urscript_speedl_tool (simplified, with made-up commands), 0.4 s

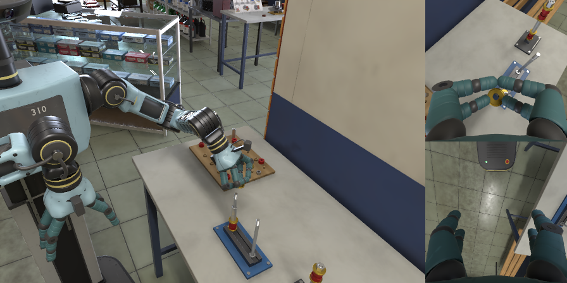R -252 510 407, 0 100 0, 74 0 67, 112, tips 19 -66 131, 19 66 131, -19 66 131, -19 -66 131. L 118 598 655, 58 78 -25, -41 1 -91, 0, tips 19 9 105, 19 -6 104, -19 -17 110, -19 17 109. Base. Camera 802, 2 57 82, 100 -3 0

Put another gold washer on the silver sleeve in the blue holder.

right: speedl(in_tool([0.000, 0.000, 0.000, 0.00, 0.00, 0.00]), a=5)
right: rq_move(0)
right: set_thumb([0.000, 0.000, 0.000])
right: set_index([0.000, 0.000, 0.000])
right: set_middle([0.000, 0.000, 0.000])
right: set_ring([0.000, 0.000, 0.000])
left: speedl(in_tool([-0.007, 0.025, 0.009, 0.00, -0.01, 0.01]), a=5)
left: rq_move(255)
left: set_thumb([0.000, 0.000, 0.000])
left: set_index([0.000, 0.000, 0.000])
left: set_middle([0.000, 0.000, 0.000])
left: set_ring([0.000, 0.000, 0.000])
set_base([0.000, 0.000, 0.000])
